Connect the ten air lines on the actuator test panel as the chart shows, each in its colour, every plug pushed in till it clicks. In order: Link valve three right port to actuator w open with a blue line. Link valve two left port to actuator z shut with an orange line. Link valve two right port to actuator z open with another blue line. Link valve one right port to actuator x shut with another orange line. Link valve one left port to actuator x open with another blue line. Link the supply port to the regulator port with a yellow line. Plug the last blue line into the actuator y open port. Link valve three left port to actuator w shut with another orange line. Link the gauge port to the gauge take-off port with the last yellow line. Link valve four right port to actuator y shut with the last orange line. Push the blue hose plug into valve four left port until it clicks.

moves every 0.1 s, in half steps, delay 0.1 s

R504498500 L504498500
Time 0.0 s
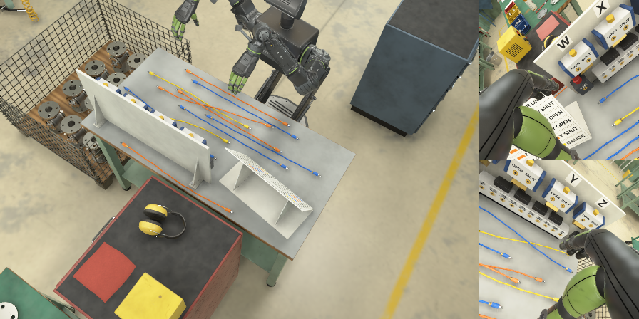C561 R455837604501600500436500423096t515488623i521606624m504606625r487607622l472604602e480812695 L514827525500600500564500577096t515512623i521394624m504394625r487393622l472396602e583830527

Lm500502500
Li498500500m500519499r500511501l500502501
Li496500500m500544485r500542494l502524507
Li495500500m501555462r502563467l506554496
Lm502541456r503551448l507561468
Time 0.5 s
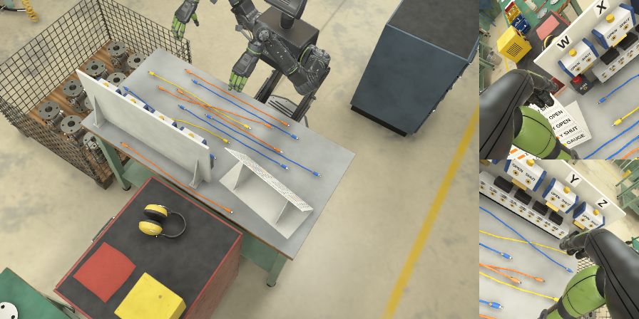C561 R455837604501600500436500423096t515488623i521606624m504606625r487607622l472604602e480812695 L514827525500600500564499577086t515512623i518395624m504428617r487423620l473411608e583830527

Li498500500m502518469l505539455
Lm501504487l501511465
Lm500501494l500500486
Lm500500495r500499495l500499493
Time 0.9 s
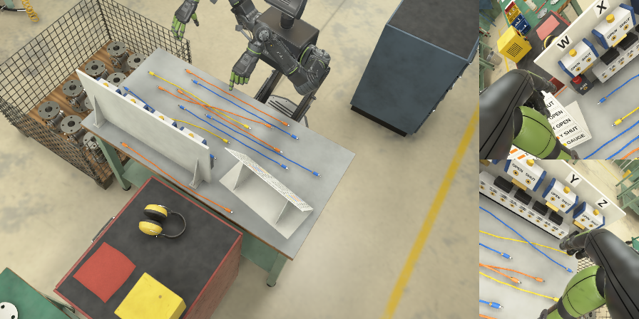C561 R455837604501600500436500423096t515488623i521606624m504606625r487607622l472604602e480812695 L514827525500600500564500577072t515512623i516395624m506456578r490461571l478462564e583830527

Rm500498500 Lm500500497
Ri498500500m500481499r500489501l500498501
Ri496500500m500456485r500458494l502476507
Ri495500500m502445462r502437467l506446496
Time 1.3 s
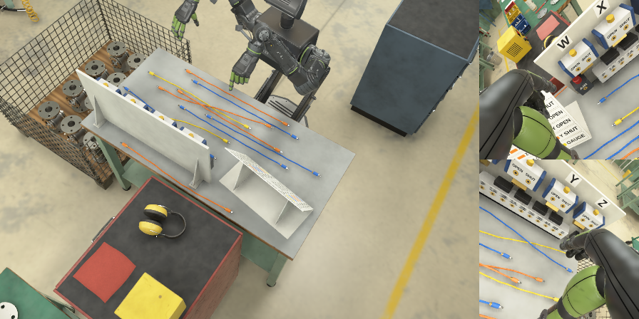C561 R455837604501600500436500423096t515488623i520606624m504594625r487599622l472602603e480812695 L514827525500600500564500577072t515512623i515395624m506456575r490460566l478461559e583830527

Rm502459456r503449447l507439468
Ri498500500m502482469r502477457l505461455
Rl501489465
Rm500499494r500500496l500500486
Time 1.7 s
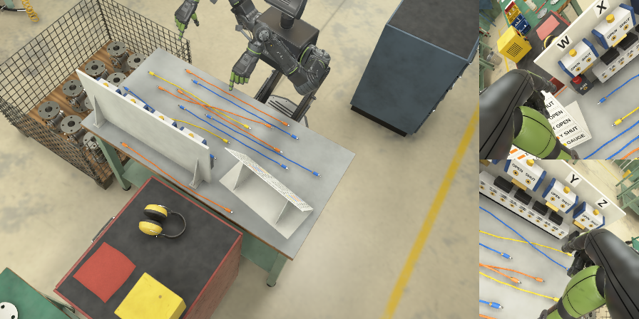C561 R455837604501600500436500423071t515488623i516604624m506544580r490540572l479537570e480812695 L514827525500600500564500577072t515512623i515395624m506456575r490460566l478461559e583830527

Rm500500495r500500498l500502495
R502494500r500500498l500501497 L502494500
R502484500r500500498e500486500 L502484500e500486500
R504470500r500500498e500470500 L504470500e500472498
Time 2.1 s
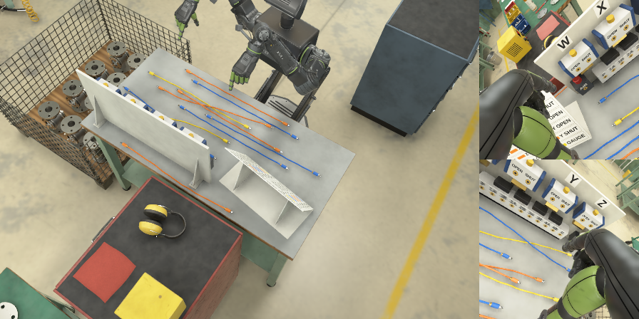C561 R455837604501600500436500423072t515488623i515605624m506544574r490540569l478539561e480812695 L514826525500600501564499577072t515512623i515395624m506456575r490460566l478461559e583830527

R504456500r500500498l501500499e500458500 L504456500e500460498
R504448500e502454498 L504450500e500452502
R504444500r500500499e502454498 L504446502e500450504
R504446500e502456498 L504448502e498452504
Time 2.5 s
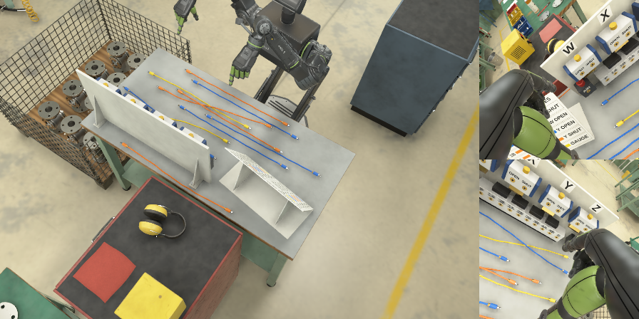C561 R455827604501600500436500423072t515488623i515605624m506544574r490540567l479539560e481804695 L514817525500600500564500577072t515512623i515395624m506456575r490460566l478461559e583822527

R504456500e500458500 L502456500e500460500
R504458502r500501499e500458500 L502456500e500460500
R502456502e500458500 L504456500e500458500
R502456500e500458500 L504456500e502458500
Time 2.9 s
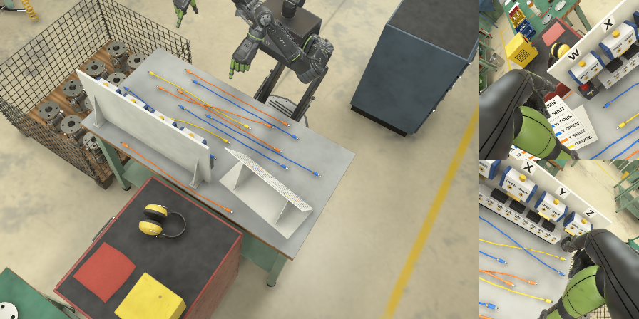C561 R455818604501600500436500423072t515488623i515605624m506544574r490540566l479539560e481795695 L514807525500600500564500577072t515512623i515395624m506456575r490460566l478461559e582812528

R504456500e500458500 L504458500e500460498
R504456500e500458500 L504458500e500460498
R504458500e500458500 L504458502e500460498
R504460500e498460500 L504460500e500460498
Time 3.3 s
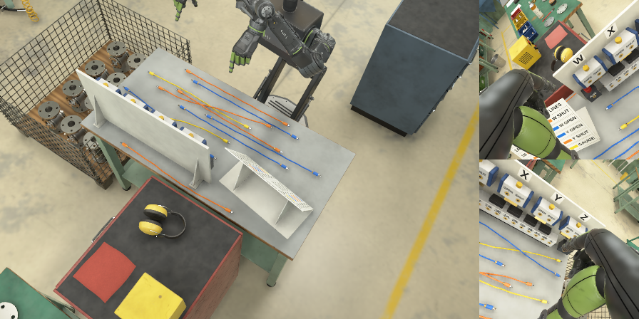C561 R455809604501600500436500423072t515488623i515605624m506544574r490540566l479539560e481786695 L514798525500600500564500577072t515512623i515395624m506456575r490460566l478461559e582803528

R504464500e498462502 L504464500e502464496
R504476500e496472502 L504478500e502476494
Re498486502
L504496500
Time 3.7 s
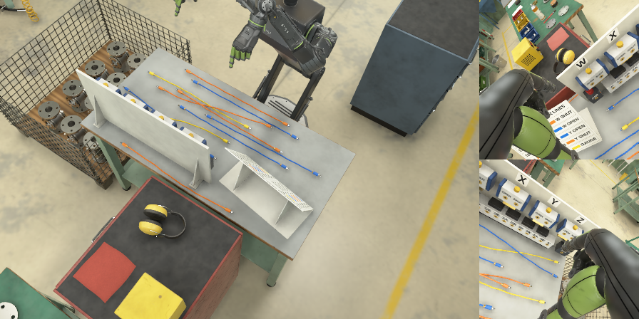C561 R455803604501600500436500423072t515488623i515605624m506544574r490540566l479539560e480778695 L514792525500600500564500577072t515512623i515395624m506456575r490460566l478461559e583796527

hold
hold
hold
B500499500
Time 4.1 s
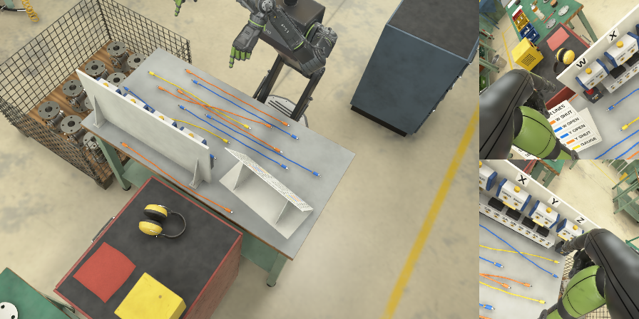C561 R455803604501600500436500423072t515488623i515605624m506544574r490540566l479539560e480778695 L514792525500600500564500577072t515512623i515395624m506456575r490460566l478461559e583795527

B502493502
B505482506
B509471510
B512462513
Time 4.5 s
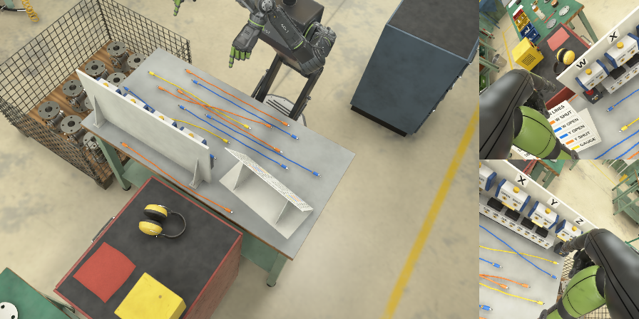C561 R453802604500600500437500422072t515488623i515605624m506544574r490540566l479539560e477777696 L513792525499600501563500577072t515512623i515395624m506456575r490460566l478461559e580795528

B514454515
B515448517
B517445519
B517445519
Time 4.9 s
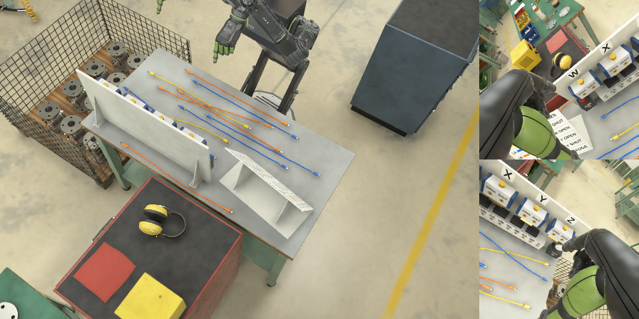C561 R433803607501600500441500420072t515488623i515605624m506544574r490540566l479539560e456778699 L496792532500600500560500580072t515512623i515395624m506456575r490460566l478461559e567795537

B516447518
B515451517
B513457515
B511465512
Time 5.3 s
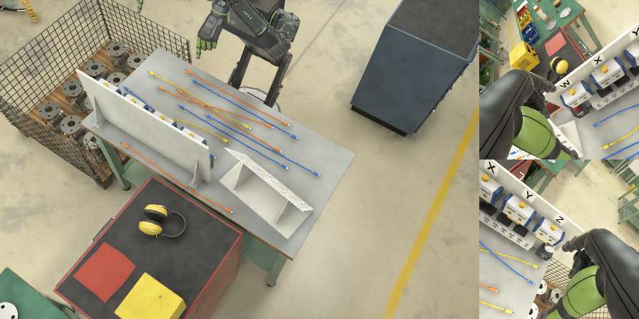C561 R412803609501600500445500416072t515488623i515605624m506544574r490540566l479539560e431777702 L480792537500600500555500583072t515512623i515395624m506456575r490460566l478461559e550795545

B508474509
B504485505
hold
hold
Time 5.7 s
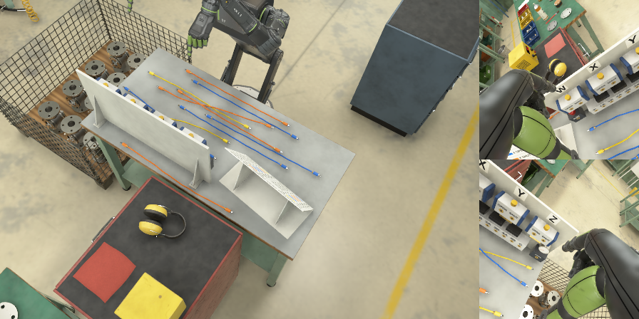C561 R404803609501600500447500415072t515488623i515605624m506544574r490540566l479539560e418777702 L472792538500600500553499585072t515512623i515395624m506456575r490460566l478461559e542796549

hold
hold
hold
hold
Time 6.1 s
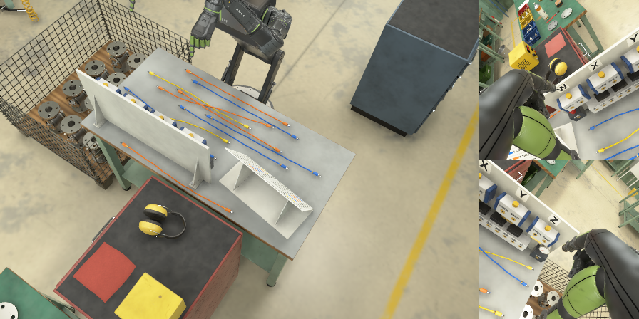C561 R406802609500600500447500415072t515488623i515605624m506544574r490540566l479539560e418777703 L474792538500600501553500585072t515512623i515395624m506456575r490460566l478461559e542795550

hold
hold
hold
hold
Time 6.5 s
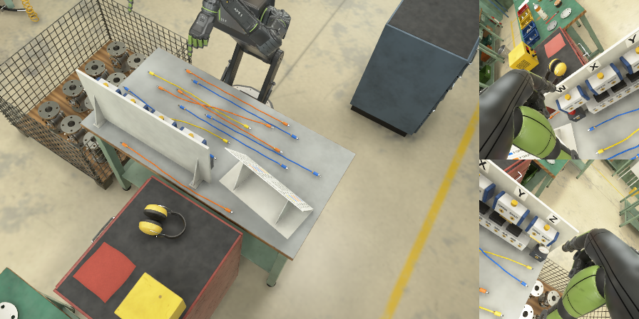C561 R404803609501600500447500415072t515488623i515605624m506544574r490540566l479539560e417778703 L473792539500600500553500585072t515512623i515395624m506456575r490460566l478461559e541795550

hold
R500500502498502498500
R498500502494504494500
R498500500491506489500
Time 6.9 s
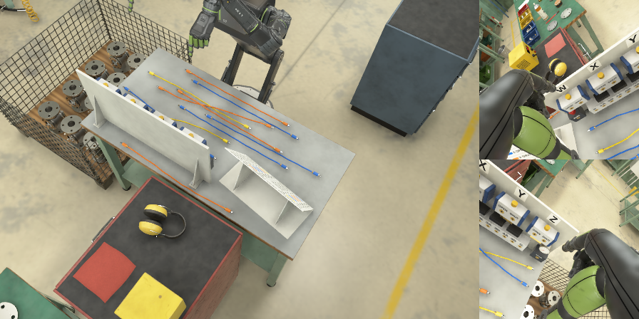C561 R405803609502600499446500416072t515488623i515605624m506544574r490540566l479539560e417778703 L474792538500600500553500585072t515512623i515395624m506456575r490460566l478461559e541795550

R496502500487508485500e497510514
R494504500483512481500
R494504500477514475500e495518524
R492504498474518468500
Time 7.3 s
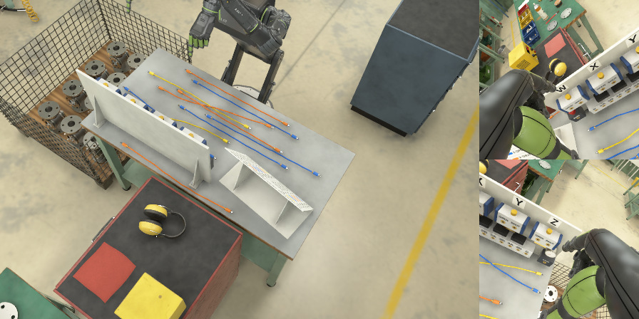C561 R403804608514598488440498420072t515488623i515605624m506544574r490540566l479539560e416780706 L473792538500600501553500585072t515512623i515395624m506456575r490460566l478461559e541795550

R490502497470520462500e490528528
R486502495468522458500e490532530
R484502493465524452500e488538529
R482500491461526446500e484546531
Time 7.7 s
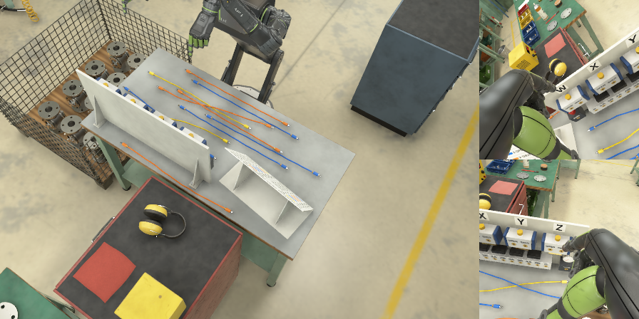C561 R401804606538585463428501430072t515488623i515605624m506544574r490540566l479539560e414786712 L473792539500600500553500585072t515512623i515395624m506456575r490460566l478461559e541795550

R478498491459528440500e482552529
R474498491458528434500e480558527
R473498488458528426500e479562523
R469498488456526419500e477566519
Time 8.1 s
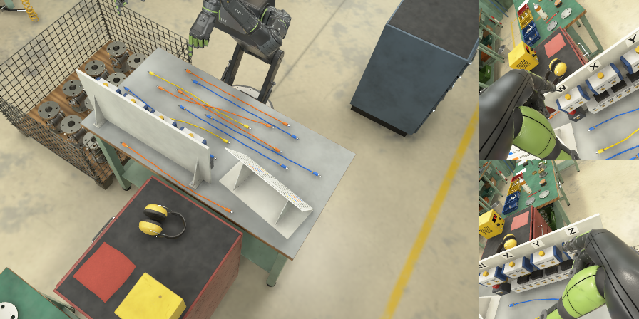C561 R396803603559545433420520443072t515488623i515605624m506544574r490540566l479539560e410798719 L473792538500600501553500585072t515512623i515395624m506456575r490460566l478461559e541795550

R463500486457526413500
R459508484457526409500
R455516481459524404500
R455526477462520400500
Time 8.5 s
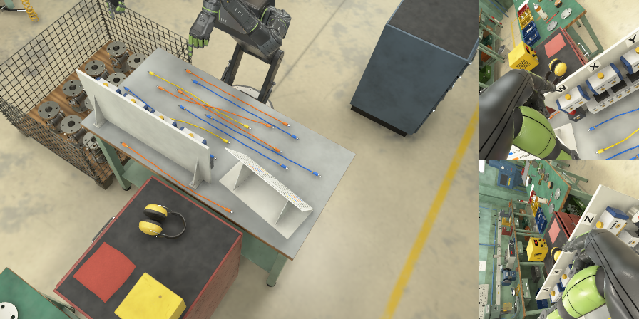C561 R387802598553481417434553446072t515488623i515605624m506544574r490540566l479539560e405812722 L473792538500600500553500585072t515512623i515395624m506456575r490460566l478461559e542795550

R458538472464518396500e471574480
R462554466468516392500e470574472
R470568458472514390500
R483584449478514391500
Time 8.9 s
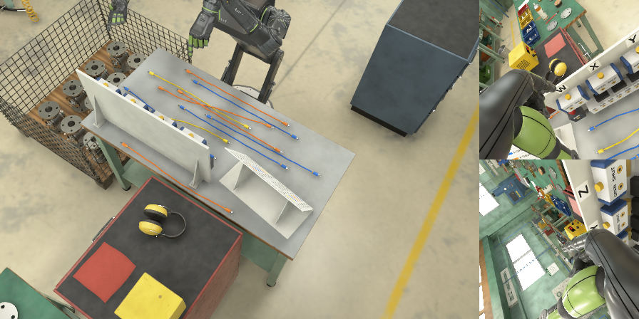C561 R375810592506436424480574436072t515488623i515605624m506544574r490540566l479539560e399828718 L473792538500600500553500585072t515512623i515395624m506456575r490460566l478461559e542795550

R497600442482512391500e471562444
R511608439488512393500e473546438
R523616441492514393500e476534433
R529628450498518392500e480530433
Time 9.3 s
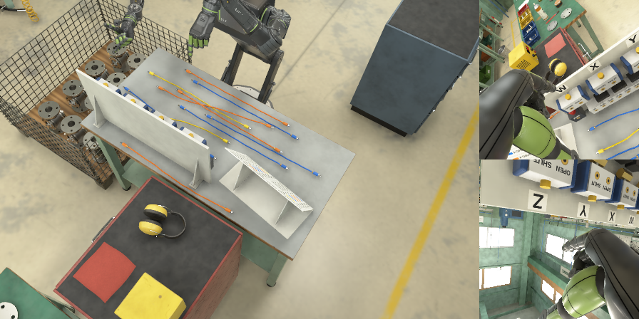C561 R372832579449447433531561428072t515488623i515605624m506544574r490540566l479539560e393841706 L473792538500600500553500585072t515512623i515395624m506456575r490460566l478461559e542795550

R530632460502524394500e482520433
R527630476506532402500e486514435
R523620491505538412500e489506439
R520612505504544422500e489494447
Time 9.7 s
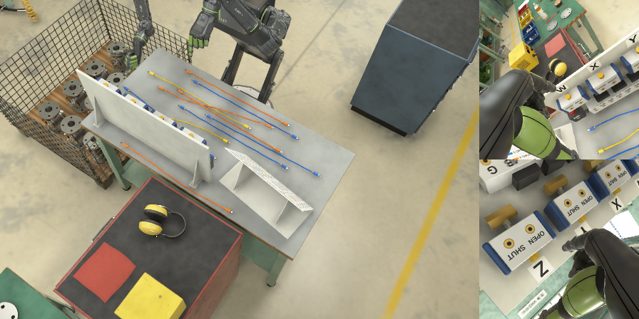C561 R377863572415502447551530419072t515488623i515606624m506544574r490540566l479539560e390846692 L473792538500600500553500585072t515512623i515395624m506456575r490460566l478461559e542795550

R515598517504548432500e491488451
R513586525503550442500e493486454
R510574531503552450500e494484456
R506562536500554460500e496486460
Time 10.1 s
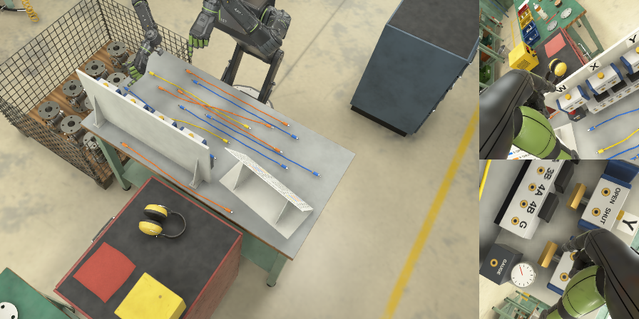C561 R379886577413545479530512405072t515488623i515606624m506544574r490540566l479539560e388844681 L473792538500600500553500585072t515512623i515395624m506456575r490460566l478461559e542795550

R504552538500554468500e498488460
R502544540499552474500e498482464
R500534542497550482500e500482464
R498524542497548488500e500478468
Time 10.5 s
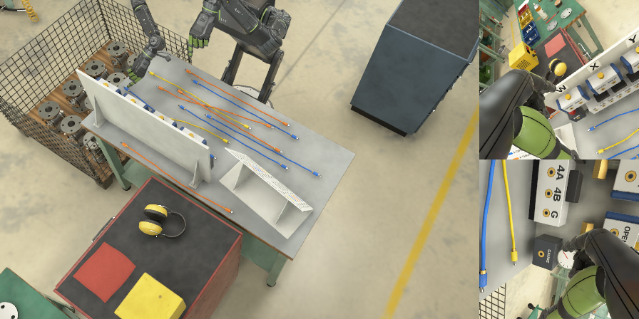C561 R379898587424564511493509401072t515488623i515606624m506544574r490540566l479539560e388841673 L473792538500600500553500585072t515512623i515395624m506456575r490460566l478461559e542795550

R496516540496544492500e502480468
R494510538496542498500e502484472
R494506536496538502500e501484474
R494502532496532504500e501482478
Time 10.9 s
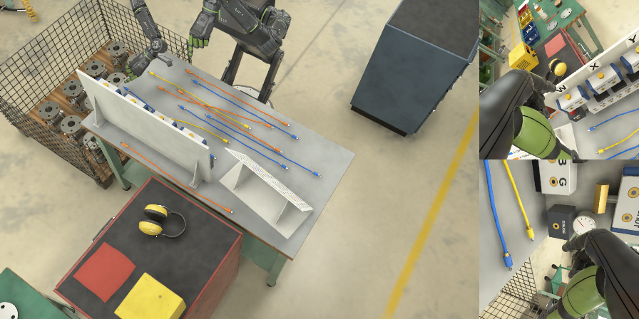C561 R378902596434568532462507408072t515488623i515606624m506544574r490540566l479539560e388837668 L473792539500600500553500585072t515512623i515395624m506456575r490460566l478461559e542795550

R494498528496528504500e501486482
R493494524496524506500e501490484
R495496520498520506500e503488486
R497496514498514504500e503494486
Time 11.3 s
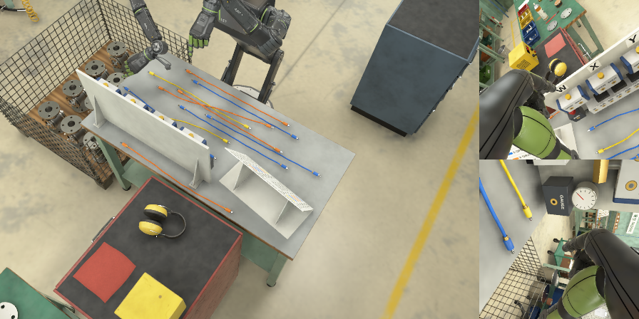C561 R376902602439567542444502417072t515488623i515606624m506544574r490540566l479539560e388834664 L473792538500600500553500585072t515512623i515395624m506456575r490460566l478461559e542795550

R499496510498510502500e503496490
hold
R502496502500502502500
hold
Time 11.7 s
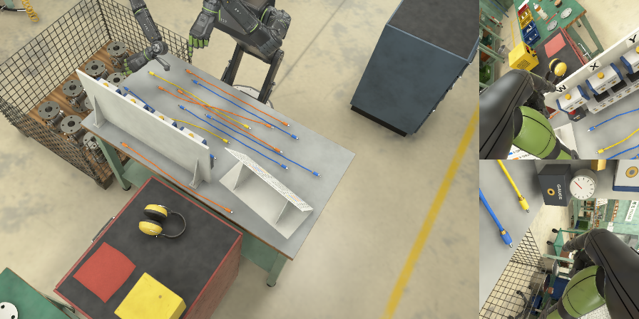C561 R376902604441567545439500421072t515488623i515606624m506544574r490540566l479539560e388832663 L473792538500600501553500585072t515512623i515395624m506456575r490460566l478461559e542795550

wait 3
R504496502
R504494502
hold
hold
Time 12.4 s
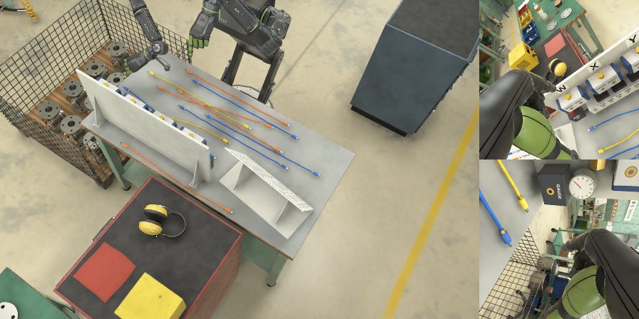C561 R376902604441567545439500421072t515488623i515606624m506544574r490540566l479539560e388832663 L473792538500600500553500585072t515512623i515395624m506456575r490460566l478461559e541795550

Rt500501500i500499500 L502500500t500499500i500501500
R502498500t500512501i500489501 L504504498t500488501i500511501
R502500498t500512501i500488501 L504514496498500498500t500488501i500512501e510502495
R502502496t500515501i500485501 L507534488494502494500t500485501i500515501e525504491
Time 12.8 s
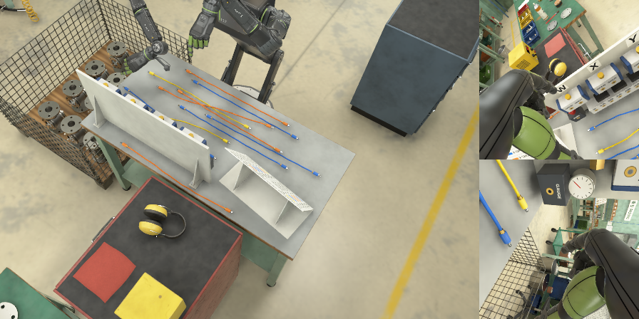C561 R376902604441567545439500421061t515495624i515598625m506544574r490540566l479539560e388832663 L473793538500600500553500584061t515505624i516402625m506456575r490460566l478461559e542796550

R500504496t500513500i500486500 L507554480491504489500t500487500i500514500e535504490
R500506496t500513500i500486500 L507578474487504483500t500487500i500513500e539504492
R498506494t500513500i500488500 L508592472485504481500t500487500i500512500e537502492
R498508494t500512500i500488500 L508602470483506479500t500488500i500512500e523518487
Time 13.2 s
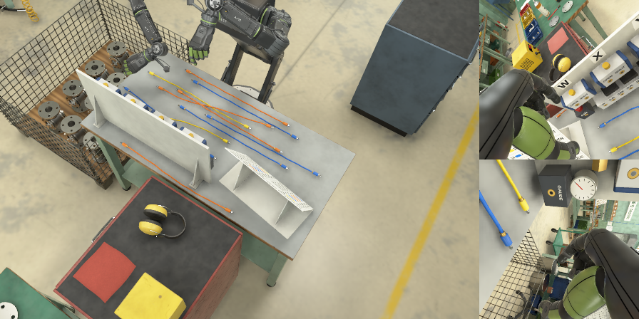C561 R375903603441567545439500421036t515511624i516581625m506544574r490540566l479539560e388833661 L474807533510599492555501583037t515489624i516419625m506456575r490460566l478461559e548796548

R496510492t500510500i500490500 L508602468481506477500t500490500i500510500e509532482
R496512492t500508500i500496500 L508604468481506477500t500492500i500504500e501538482
R495512490t500502500i500497500 L506602470481506477500t500498500i500503500e497538484
R495516490t500499500i499500500 L508606470481506477500t500498500i499502500e493538486
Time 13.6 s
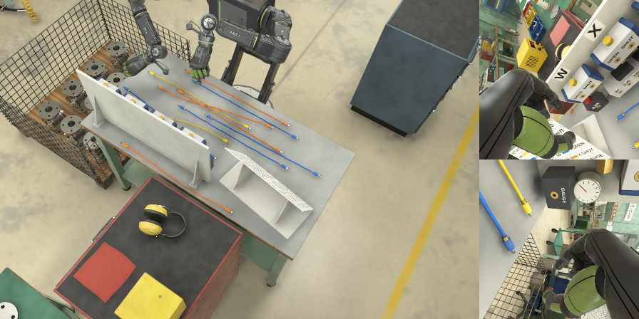C561 R374906601441567546439500421019t515523624i516571625m506543574r490540566l479539560e389834659 L476829526527594478559502580020t515477624i516429625m506456575r490460566l478461559e552801545

R493518490t500506498i500491498m500500499r500500499l500500499 L508604470481506477500t500494499i500508499m500500499r500500499
R493518490t500501500i499500500m500500501r500499500l500499500 L508604470481506477500t500499500i499500500m500500499r500500499
R493518488t501509498i501492498m500500499r500500499l500500499 L508604470481506477500i500499500m500499500r499500500
R495518486t500498501i500503501m500500501r500500501l500500501 L508606470481506477500m500500501r500500501
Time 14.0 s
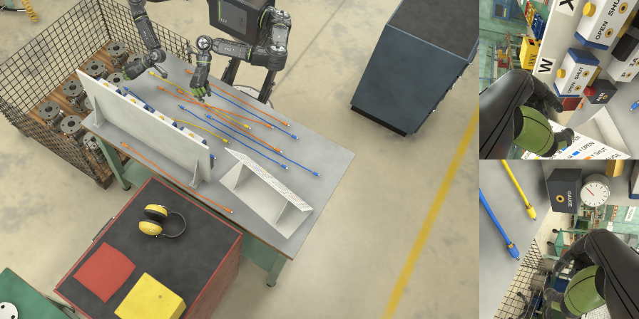C561 R372910598441567546439500421015t515525624i515567625m506543574r490540566l479539559e390836657 L478852518541584465563501578015t515474624i515433625m506456574r490460566l478461559e550810542

R495518488t500498501 L508606470481508477500t500501500e476544493
R493520488 L508606470483506481500e476546495
R493520490 L508604470487504485500e476546497
R495516490 L508606470491504489500e484562495
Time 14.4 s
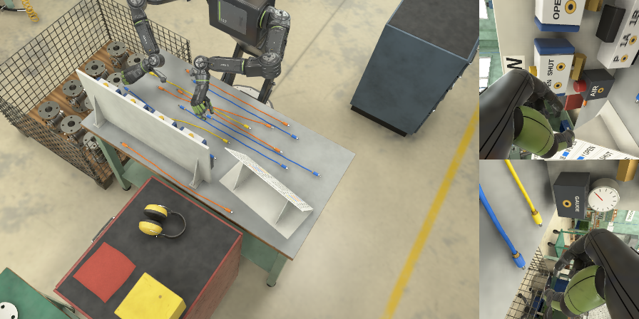C561 R370915595441567546439500421017t515524625i516569625m506543574r490540567l478539560e391839654 L480875511552571453566500575017t515476624i515431625m506456575r490460567l478461559e545820540

R497514490l500500499 L508602466494502494500
R496512492 L510604467
R498510494 L510600467
R498508494 L508600466
